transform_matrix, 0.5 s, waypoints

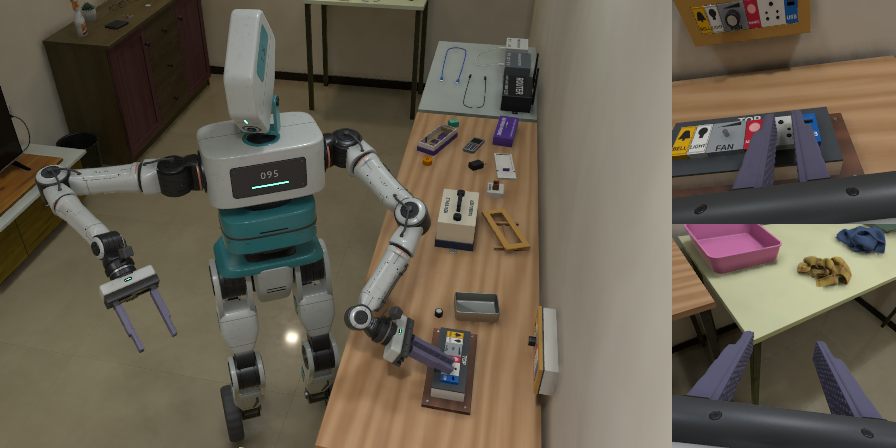R 472 -351 236, 79 29 -54, 35 -94 0, 70. L 612 330 72, 44 78 -44, 88 -48 3, 18. Base. Camera 1629 -241 1339, -78 22 -59, 28 96 -2
right matrix: 0.502 0.348 0.792 0.472 0.187 -0.938 0.293 -0.351 0.844 0.001 -0.536 0.236; gripper: 0.070
left matrix: 0.195 0.875 0.442 0.612 0.401 -0.483 0.779 0.330 0.895 0.026 -0.445 0.072; gripper: 0.018
base: 0.000 0.000 0.000

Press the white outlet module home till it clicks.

right matrix: 0.507 0.348 0.789 0.476 0.190 -0.938 0.291 -0.348 0.841 0.002 -0.541 0.235
left matrix: 0.203 0.875 0.439 0.615 0.418 -0.483 0.769 0.333 0.885 0.028 -0.464 0.067
